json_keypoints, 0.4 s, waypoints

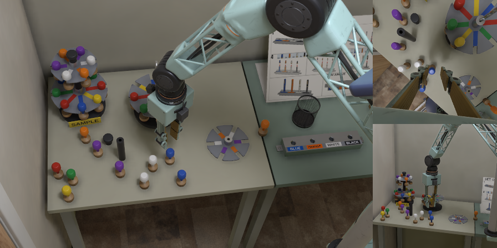R 468 619 902, 1 1 -100, 61 -79 0, 41. Camera -424 761 2296, 55 -12 -82, -15 -99 5
{"arm": {"points": [466.4, 618.1, 1022.0, 449.3, 643.3, 902.0, 486.5, 594.6, 902.0]}}

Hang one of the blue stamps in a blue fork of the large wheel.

{"arm": {"points": [447.0, 616.5, 1017.6, 427.1, 639.4, 897.5, 467.8, 593.6, 897.7]}}
